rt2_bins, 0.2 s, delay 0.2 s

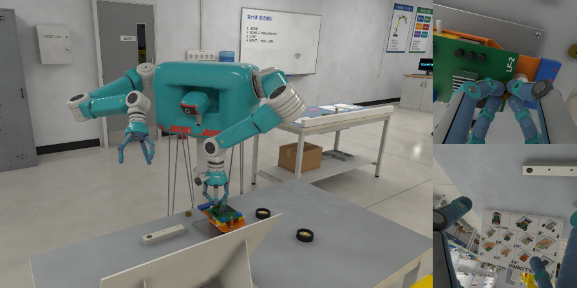R 428 -82 1119, 55 28 -79, -17 96 23, 96, tips 0 -55 123, 96 0 109, 0 55 123, -93 0 112. L 301 164 947, 0 2 -100, 39 -92 -2, 14, tips 0 12 123, 10 0 122, 0 -15 123, -15 0 124. Base. Camera 1285 545 1498, -89 -35 -30, -37 93 2

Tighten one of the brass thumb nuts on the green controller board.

0 128 128 128 128 128 128 60 128 128 128 128 128 128 128 128 128 128 128 128 128 127 134 128 128 128 220 128 128 128 129 128 128 128 128 128 129 128 128 128 128 128
